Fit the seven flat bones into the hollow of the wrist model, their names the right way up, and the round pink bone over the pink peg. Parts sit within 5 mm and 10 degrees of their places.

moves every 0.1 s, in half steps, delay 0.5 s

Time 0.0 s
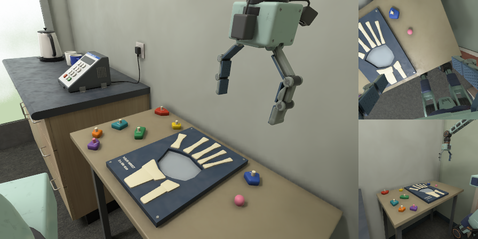C527 R536541346500600500546500411138e473442292

hold
B500501500
B500504500
B500508500
B500512500
B501515500
B501518500
B501522500
B501525499
B501528499
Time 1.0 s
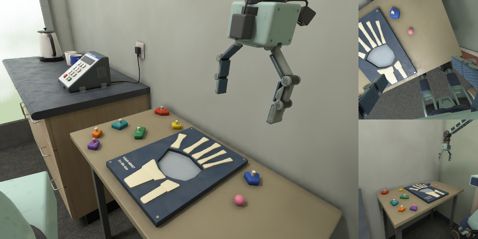C527 R535541348500600500546500411138e472442293

B501530500
B501533500
B501535500
B501536500
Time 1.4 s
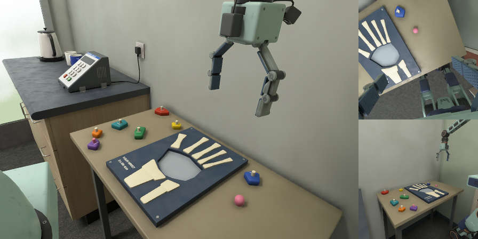C527 R532541354500600500546500411138e469442300

B501537499
B501538499
B501539500
B501539500
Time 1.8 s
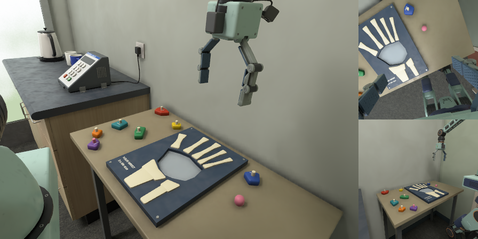C527 R526541366500600500546500411138e463442312

B501539499
B501537499
B501536500
B501535500
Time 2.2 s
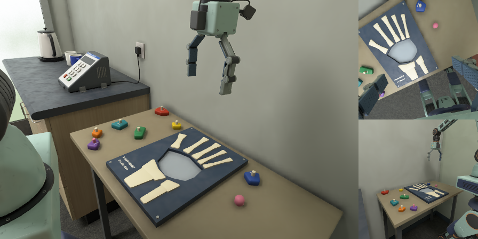C527 R519541381500600500546500411138e456442326

B501533500
B501531500
B501528500
B501526499
